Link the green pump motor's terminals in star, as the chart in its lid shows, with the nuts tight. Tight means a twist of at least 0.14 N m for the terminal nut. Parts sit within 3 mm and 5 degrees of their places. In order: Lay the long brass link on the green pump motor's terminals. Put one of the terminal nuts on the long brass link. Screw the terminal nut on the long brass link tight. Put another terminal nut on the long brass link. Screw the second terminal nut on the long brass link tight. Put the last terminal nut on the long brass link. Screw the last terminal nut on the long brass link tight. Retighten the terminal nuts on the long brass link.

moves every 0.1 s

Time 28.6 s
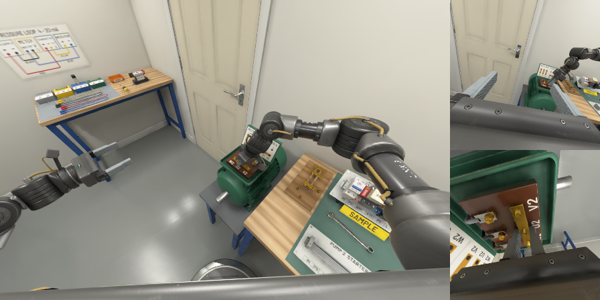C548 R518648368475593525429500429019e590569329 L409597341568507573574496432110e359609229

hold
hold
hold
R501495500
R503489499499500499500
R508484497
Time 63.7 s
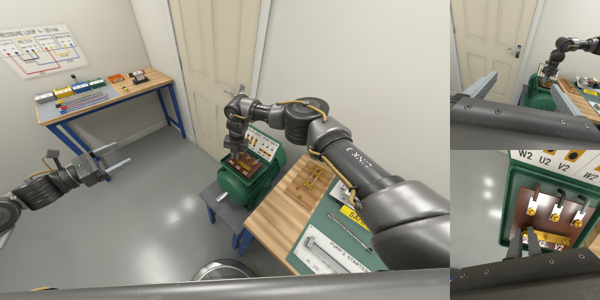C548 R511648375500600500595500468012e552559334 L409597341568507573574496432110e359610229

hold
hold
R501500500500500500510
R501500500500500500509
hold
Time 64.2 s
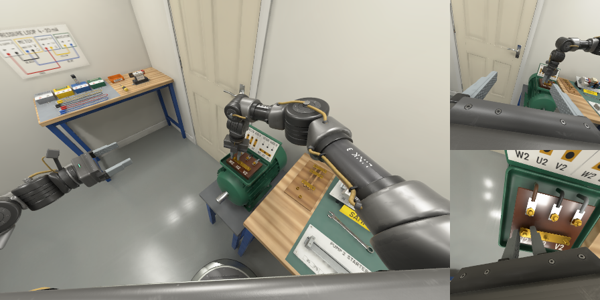C548 R512648375500600500594500467022e552559334 L409597341568507573574496432110e359610229

hold
R499500499500488500500
R499500499500466500500
R500500500500448500500
R500500500500440500500
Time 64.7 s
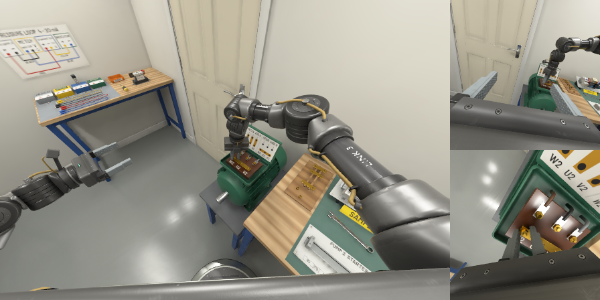C548 R512648375500600500599500514021e551558334 L409597341568507573574496432110e359610229

R500500500500439500500e497484499
R500499500500439500500
R501499500500440500500
R500500499500440500500
R500500500500439500500
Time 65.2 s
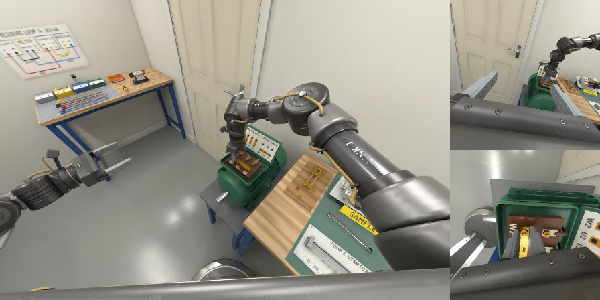C548 R511648375500600500539500592021e550551334 L409597341568507573574496432110e359609229

R500500500500440500500e497494501
R501499500500439500500
R501500499500440500500e501499500
R500500500500440500500e500501501
R500500500500439500500e500503500
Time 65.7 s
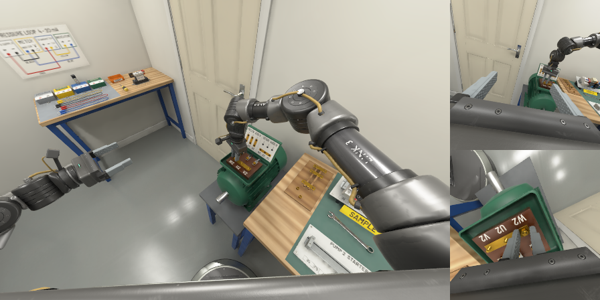C548 R511647375500600500442500582021e549548334 L409597341568507573574496432110e359609229

R500500500500439500500e499500499
R500499500500439500500e500499501
R500501499500440500500e500500501
R500500500500439501500e502501500
R501500500500439501500e502500499
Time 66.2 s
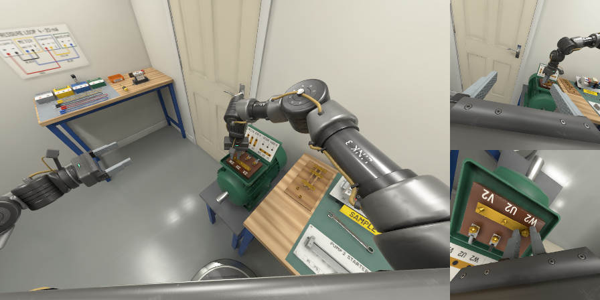C548 R511647375500600500400500493021e549549334 L409597341568507573574496432110e359609229

R501500500500440500500e500500501
R500500500500448500500
R500500500500465500500e499499501
R500500500500481500500
hold
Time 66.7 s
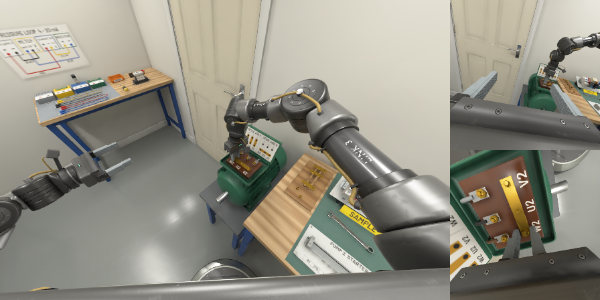C548 R512648375500600500424500435021e549549334 L409597341568507573574496432110e359610229

R500499500500498500500
hold
R500500500500500500479
hold
hold
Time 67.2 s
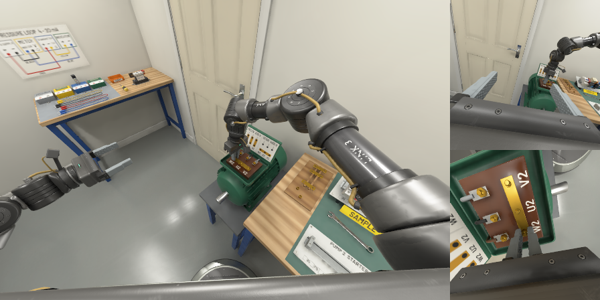C548 R511648375500600500424500435012e548548334 L409597341568507573574496432110e359610229

hold
R501500500500513500500
R501500500500535500500
R501500500500553500500
R501500500500561500500
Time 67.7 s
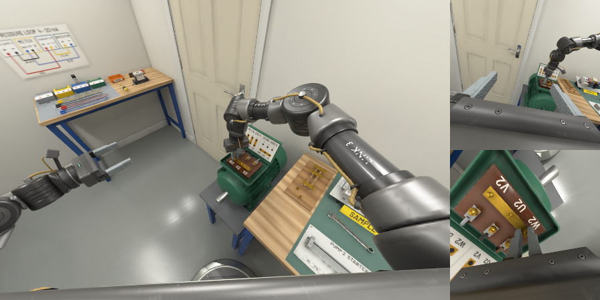C548 R511648375500600500402500478012e550551334 L409597341568507573574496432110e359610229

R501500501500562500500
R501500501500562500500
R501500500500562500500e503510501
R501500500500562500500e501504501
R501500500500562499500e498500500
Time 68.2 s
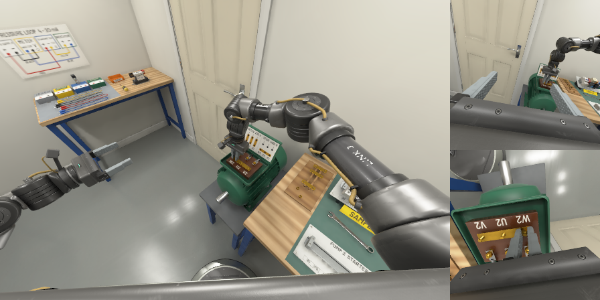C548 R511648375499600500432500573012e552557334 L409598341568507573574496432110e359610229

R501500500500562499500e498499499
R501500500500562500500e500500501
R501500500500562500500e500501501
R501500500499562500500e498500501
R501500501499562500500e498501500
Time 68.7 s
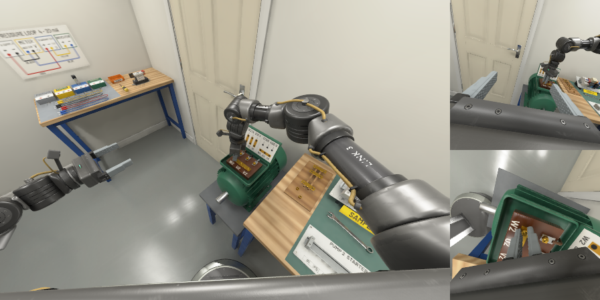C548 R511648375499600500529500596012e552557334 L409598341568507573574496432110e360610229

R501500501499562500500e498500501
R501500501500562499500e498501500
R501500501500561499500e498500499
R501500501500562500500e500500501
R501500501500549500500
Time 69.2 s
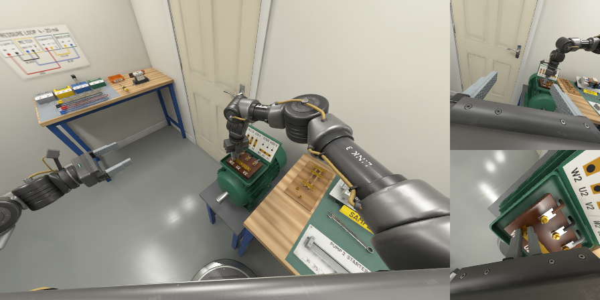C548 R511648375500600500597500524012e551557334 L409598341568507573574496432110e359609229

R501500501500528500500
hold
hold
hold
R501500501500501500510
R501500501500501500509
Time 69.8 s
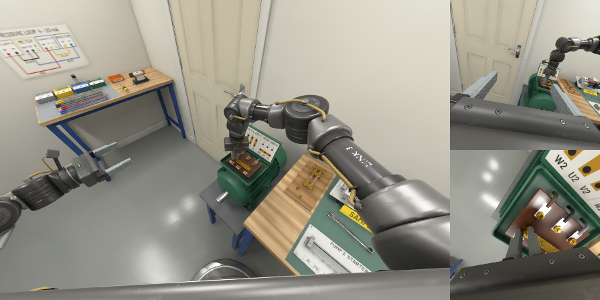C548 R511648375500600499600501510012e551558334 L409597341568507573574496432110e359610229

hold
hold
R499497499500499500500
R500493499500498500500
R503488498500494500500
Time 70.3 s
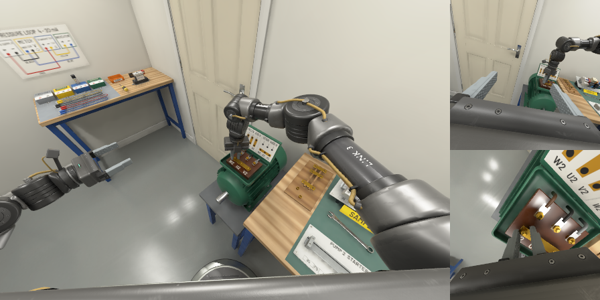C548 R511647375500600499600500510021e551557334 L409597341568507573574496432110e359610229

R510484496501488500500e517482503
R518482491501480500500e528473503
R528482487500473500500e537472502
R538486481499466500500e547475500
R547488478499460500500e555476496
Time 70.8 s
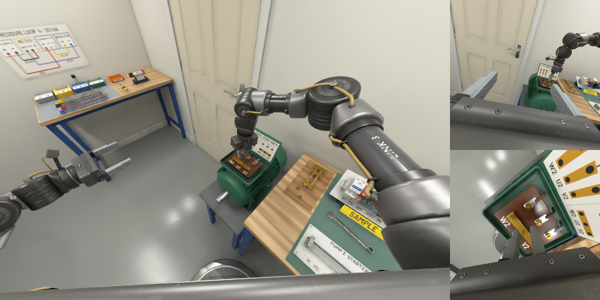C548 R522639370500600500590500545021e566546335 L409597341568507573574496432110e359610229

R554494474500456500500e559479492
R557498472500454500500e560482488
R557498472500454500500
R557500471499453500500
R558501471499453500500
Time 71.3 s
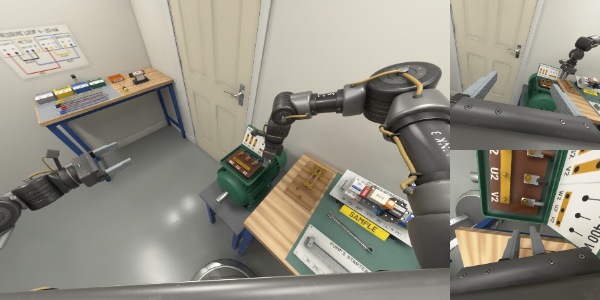C548 R548637357500600501534500594021e594538329 L409597341568507573574496432110e359610229

R558501472499453500500
R556502473500454500497
R553505474500455500500e551508471
R548509477500457500497e545512472
R541515480500461499500e538520475
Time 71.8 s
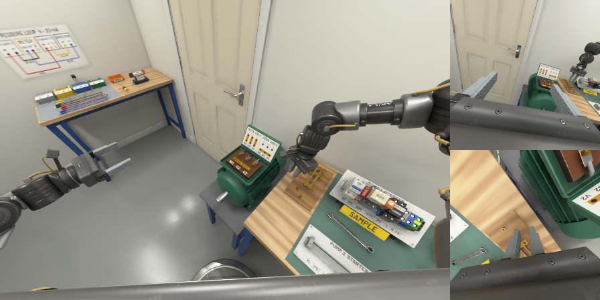C548 R575639344499600500459500591018e619538316 L409597341568507573574496432110e359610229

R530518486500468499500e526519482
R521519490500475500500e516518488
R512517495500483500500e510514493
R505514497500489500500e504515497
R501510499e502512499
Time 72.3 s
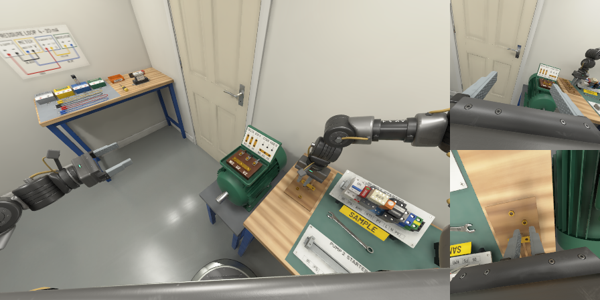C548 R585648340500600500427500568018e627547310 L409598341568507573574496432110e359610229

R500505500500498500500
hold
R500500500
hold
hold
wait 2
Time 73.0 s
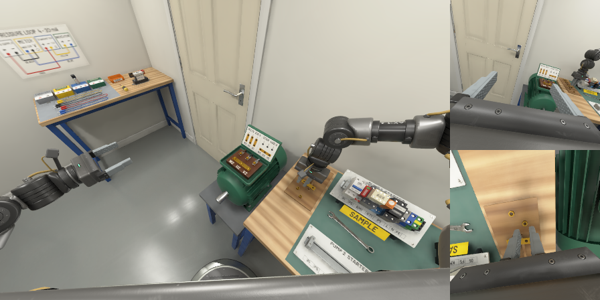C548 R585649340500600500426500567018e628547310 L409597341568507573574496432110e359609229

R500510500500492500500
R500520499500484500500
R501526499500482500500
R501524500501486500500
R500519499500492500500
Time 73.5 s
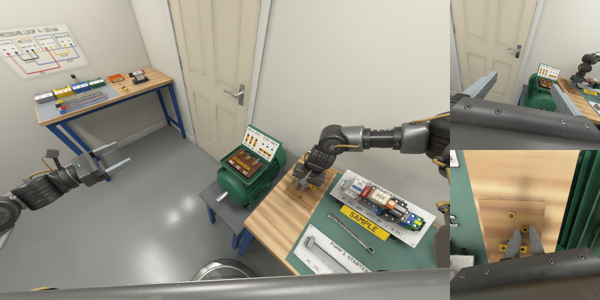C548 R585658339500600500413500549018e626552311 L409597341568507573574496432110e359609229

R500514499
R500507500
hold
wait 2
R500500500500500500482
hold
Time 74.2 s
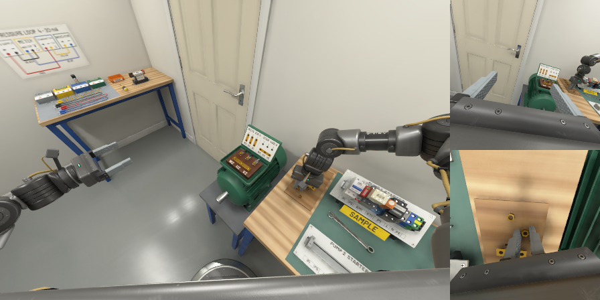C548 R585661339500600500412500548018e625555312 L409597341568507573574496432110e359609229

hold
hold
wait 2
R500495500500499500500
R500489500500497500500
R500480500500494500500
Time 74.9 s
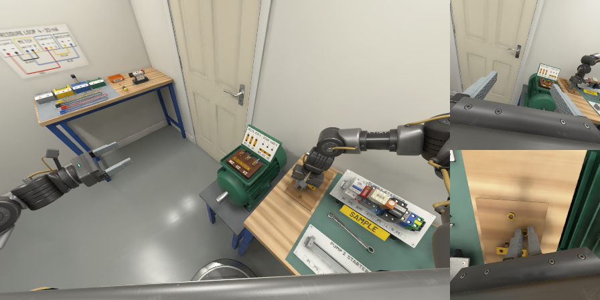C548 R585659339500600500412500547012e626554312 L409597341568507573574496432110e359609229

R499474500500490500500
R495467502500484500500e500475500
R488463504500477500500
R479465509500470500500
R471470512500464500500
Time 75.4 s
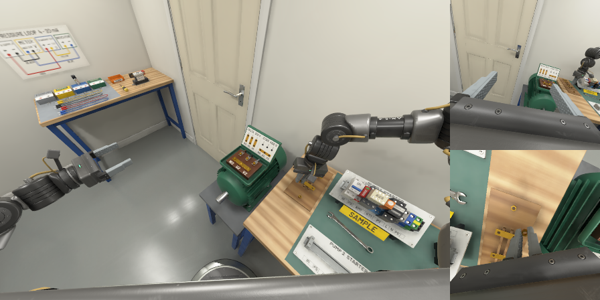C548 R581645341500600500402500518012e624544313 L409598341568507573574496432110e359610229

R461478517500458500500
R454484520500453500500
R447492522500451500500e448488530
R444496523500450500500
R443499524501450500500
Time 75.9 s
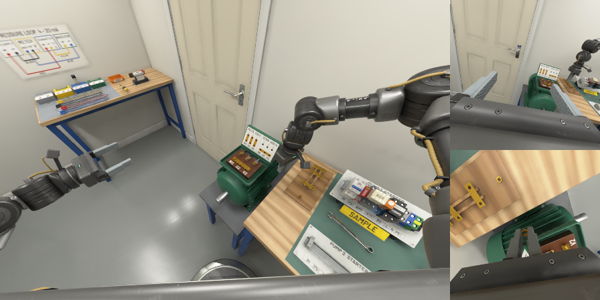C548 R558637350500600499417500444012e604536325 L409597341568507573574496432110e359610229

R442500524501449501500
R443501523500450501500
R445502523500451500500
R449505521500453500500e441497510
R455508518501458500500e447503507
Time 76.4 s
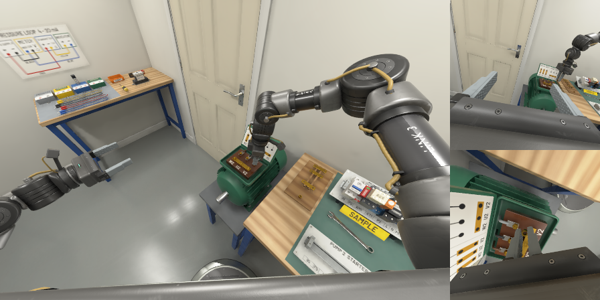C548 R531638362500600499486499401012e575536333 L409597341568507573574496433110e359610229

R465509515501465500500e462509504
R475510511501472500500e472515503
R486510507500481501500e483510501
R492508504500489501500e491507501
R497506501500495500500e496503500
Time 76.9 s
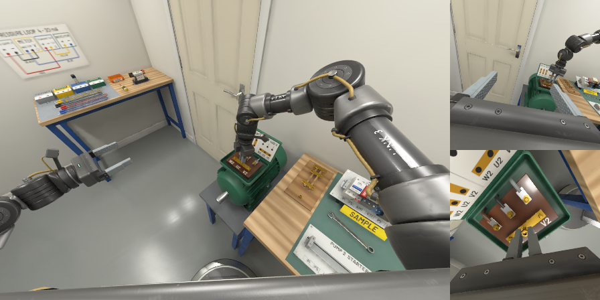C548 R519642367500600500529500404012e561540334 L409597341568507573574496432110e359609229

hold
hold
hold
hold
hold
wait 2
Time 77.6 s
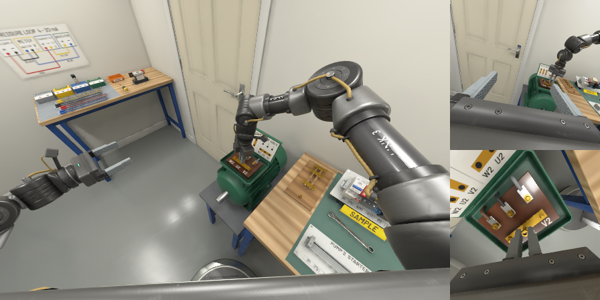C548 R519643367500600500530500405012e561540335 L409597341568507573574496432110e359609229

R500502500500493500500
R501503501500486500500e501505501
R501504501500482500500
R501503500500482500500
R500503500500481500500
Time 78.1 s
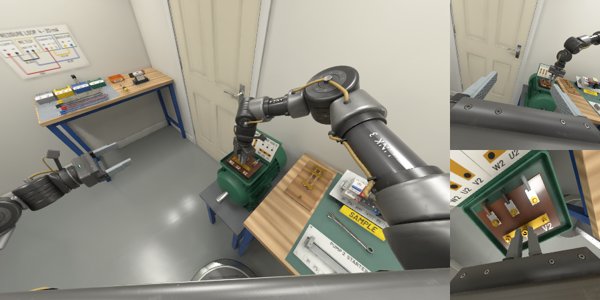C548 R519645367500600500549500413012e561542335 L409598341568507573574496432110e359610229

R499501500500481500500
R500501500500482500500
R500501500500482500500
R501502500500482500500
R500502500500483500500
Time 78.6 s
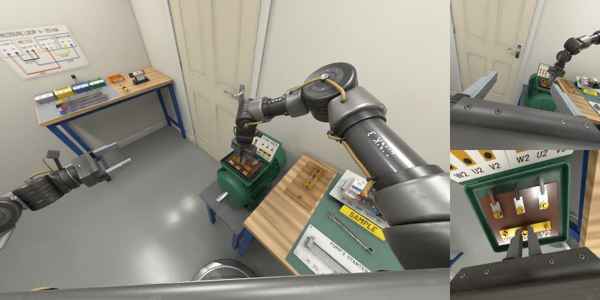C548 R519646367500600500574500433012e559540335 L409598341568507573574496432110e359610229

R500501500500489500500
hold
hold
hold
R500501500
R500502500
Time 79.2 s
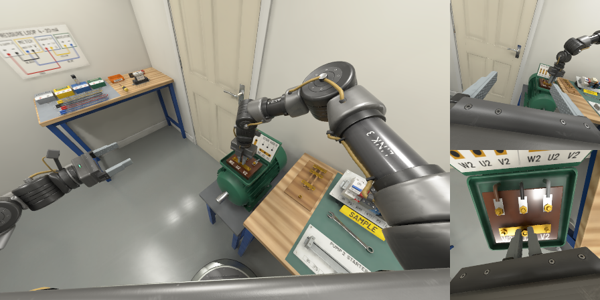C548 R519646367500600500580500440012e558540335 L409598341568507573574496432110e359610229

R500503500
R500503500500504500500
R500502500500523500500
R500502500500545500500
R500502500500558500500
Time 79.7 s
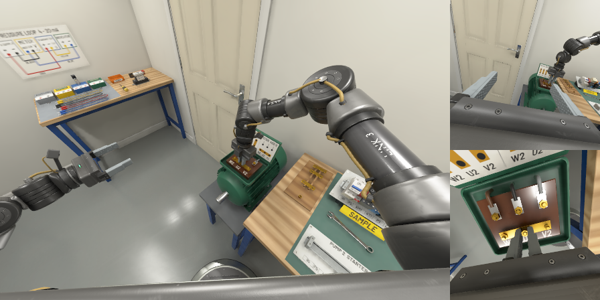C548 R519647367500600500561500421012e559542335 L409598341568507573574496432110e359610229

R500502500500562500500
R500502501500562500500
R500501501500563500500
R500501501501563500500
R500501501501563500500
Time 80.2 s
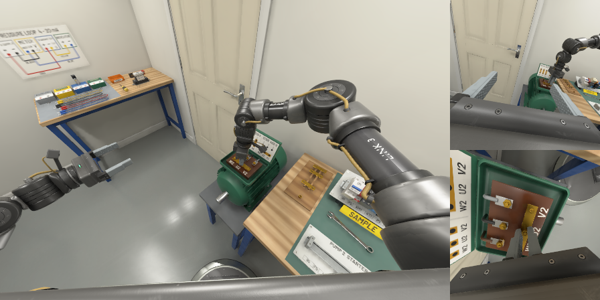C548 R519647367500600500462500407012e564550335 L409598341568507573574496432110e359610229

R500501501500563500500
R500501501500563500500e503511500
R500501501500563500500e501506501
R500501501500563500500e501502500
R500501501500563500500e500501501
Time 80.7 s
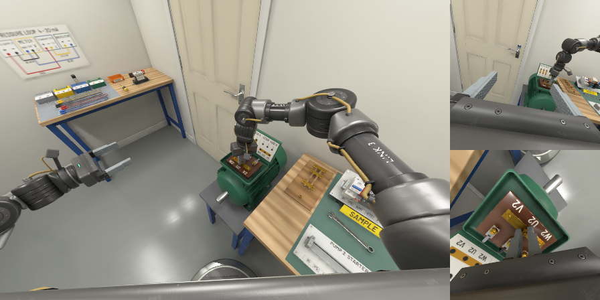C548 R519646367500600500401500486012e565554335 L409597341568507573574496432110e359609229

R500501501500563500500e499498501
R501501501500563499500e497498501
R501501501500563499500e498498500
R501501501500563500500e501501500
R501501501500562500500e501501500
